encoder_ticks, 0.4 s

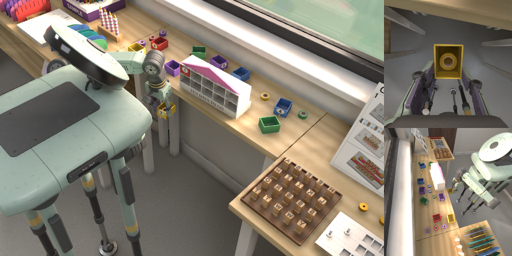R joints -96 109 41 142 46 98 112, 443 49 853, 14 3 -99, 17 -98 0, 49. Torso joints 441. Base. Camera -265 -789 1862, 51 48 -71, 70 -71 2
953,3290,2512,3659,2577,3162,3321,49,441,0,0,2048

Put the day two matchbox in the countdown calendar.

952,3287,2516,3665,2582,3158,3319,46,481,0,0,2048
